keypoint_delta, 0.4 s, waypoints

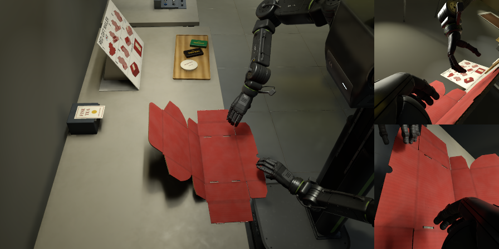R 222 915 923, -7 98 20, -55 13 -82, 60, tips 13 3 105, 18 75 105, 3 76 105, -10 76 102, -23 77 91. L 299 969 708, -61 60 52, 45 80 -39, 60, tips 13 -3 105, 18 -76 105, 3 -76 106, -10 -76 102, -23 -77 91. Base. Camera 991, 1 72 70, 100 -1 0

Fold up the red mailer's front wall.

R436525429488500506533505476t500500500i500500500m500501500r500500500l501500500 L474522509487493496489498484t500500500i500500500m500500500r500500500l501500500 B500500500
